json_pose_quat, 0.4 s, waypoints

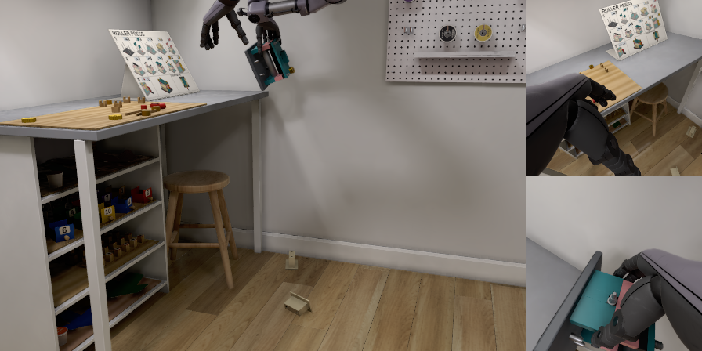R 290 -415 994, 8 -16 -98, 1 -99 16, 66, tips 15 -1 125, 24 86 125, 5 74 125, -13 76 121, -38 96 106. L 159 201 1015, -11 -40 -91, -98 21 3, 96, tips 15 12 123, 26 -105 124, 5 -106 125, -16 -106 122, -40 -102 103. Base. Camera -506 1610 998, 36 -90 -24, -93 -37 -1
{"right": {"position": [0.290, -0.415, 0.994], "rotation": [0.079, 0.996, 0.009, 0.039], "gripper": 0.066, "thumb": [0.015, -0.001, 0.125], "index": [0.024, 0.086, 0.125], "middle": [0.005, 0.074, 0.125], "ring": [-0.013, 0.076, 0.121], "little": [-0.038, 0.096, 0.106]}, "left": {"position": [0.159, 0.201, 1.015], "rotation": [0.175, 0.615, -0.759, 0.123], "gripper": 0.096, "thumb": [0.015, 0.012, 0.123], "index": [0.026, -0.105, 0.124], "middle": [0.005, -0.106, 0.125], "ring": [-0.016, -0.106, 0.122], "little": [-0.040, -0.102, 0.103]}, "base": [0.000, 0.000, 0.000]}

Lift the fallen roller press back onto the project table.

{"right": {"position": [0.291, -0.416, 1.006], "rotation": [0.088, 0.995, 0.010, 0.038], "gripper": 0.050, "thumb": [0.017, 0.043, 0.122], "index": [0.022, 0.063, 0.122], "middle": [0.005, 0.063, 0.121], "ring": [-0.013, 0.071, 0.120], "little": [-0.039, 0.095, 0.107]}, "left": {"position": [0.159, 0.199, 1.015], "rotation": [0.176, 0.615, -0.759, 0.124]}, "base": [0.015, 0.003, -0.020]}
